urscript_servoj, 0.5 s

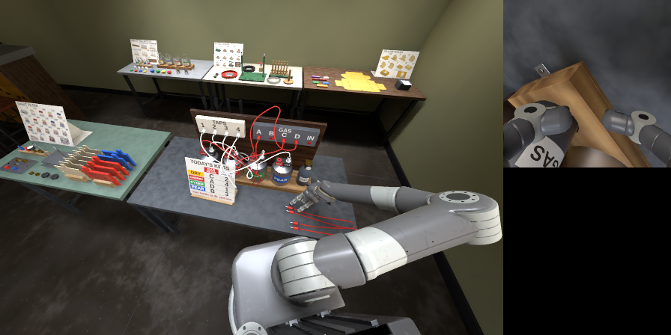R joints 92 71 49 124 -147 32 -71, 479 -303 831, 49 -9 -87, -48 80 -35, 28, tips 0 -27 158, 30 125 157, 0 25 160, -30 125 157. Torso joints 864. Base. Camera 15 141 1728, 62 -12 -77, -19 -98 0
servoj([1.5987, 1.2445, 0.8486, 2.1668, -2.5624, 0.5599, -1.2347])
rq_move(208)
set_thumb([0.000, -0.027, 0.158])
set_index([0.030, 0.125, 0.157])
set_middle([0.000, 0.025, 0.160])
set_ring([-0.030, 0.125, 0.157])
set_torso([0.864])
set_base([0.000, 0.000, 0.0000])

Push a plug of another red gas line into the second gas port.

servoj([1.6296, 1.2859, 0.8406, 2.1871, -2.6453, 0.5946, -1.2213])
rq_move(209)
set_base([0.000, 0.000, -0.0004])
